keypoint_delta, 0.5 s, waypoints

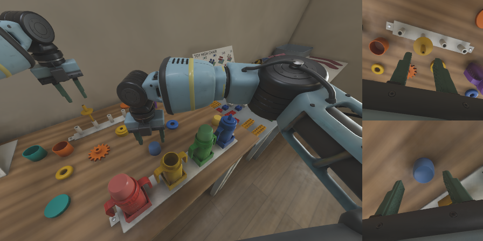R -107 354 275, 1 100 2, 99 -1 13, 68. L -398 248 398, 0 100 0, 77 0 64, 38. Base. Head -7 43. Camera 1286, 0 68 73, 100 0 0

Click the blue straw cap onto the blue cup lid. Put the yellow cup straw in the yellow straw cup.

R502551501 L501555501 B500500500 E500500
